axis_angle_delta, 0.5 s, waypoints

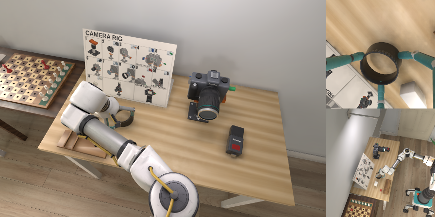R 751 -47 48, 34 -8 -94, -26 95 -17, 77, tips 0 -44 199, 39 24 199, -39 23 199. Base. Camera 392 -295 767, 52 9 -85, 21 -98 2

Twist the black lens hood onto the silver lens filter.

position: -6.5 -4.6 4.0; rotation: 0.89 0.13 -0.45 30.7; gripper: 6.2; thumb: 0.0 2.9 -0.6; index: -4.0 -2.4 -1.1; middle: 3.8 -2.5 -1.2
base: 0.0 0.0 0.0
